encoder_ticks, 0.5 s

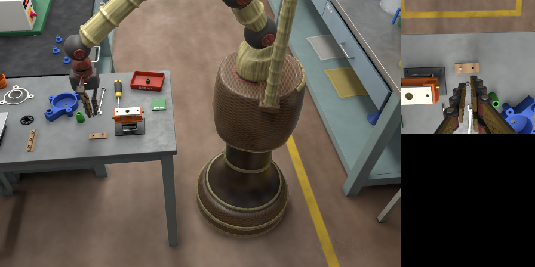R joints -28 32 16 77 0 52 105, 636 326 982, 2 1 -100, 97 24 2, 8. Torso joints 239. Base. Camera 140 1290 1974, 6 -67 -74, -99 -11 2
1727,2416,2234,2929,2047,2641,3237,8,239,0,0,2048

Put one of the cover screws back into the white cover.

1740,2284,2290,3088,2044,2562,3205,0,239,0,0,2048
